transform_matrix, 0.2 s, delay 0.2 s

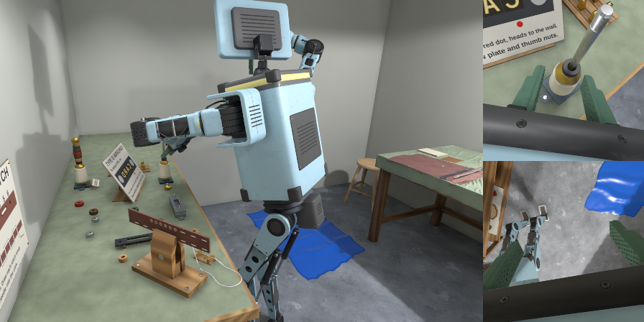R 326 -427 542, 0 0 -100, 0 -100 0, 110. L 533 68 156, 70 9 -70, 11 -99 -2, 47. Base. Camera -532 1085 625, 50 -80 -33, -84 -54 2
right matrix: 1.000 0.001 0.002 0.326 0.001 -1.000 0.001 -0.427 0.002 -0.001 -1.000 0.542; gripper: 0.110
left matrix: 0.702 0.108 0.704 0.533 0.064 -0.994 0.089 0.068 0.709 -0.017 -0.705 0.156; gripper: 0.047
base: 0.000 0.000 0.000

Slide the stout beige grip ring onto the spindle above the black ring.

right matrix: 1.000 0.001 0.002 0.326 0.001 -1.000 0.001 -0.426 0.002 -0.001 -1.000 0.542
left matrix: 0.667 0.338 0.664 0.512 0.228 -0.941 0.250 0.077 0.709 -0.015 -0.705 0.168
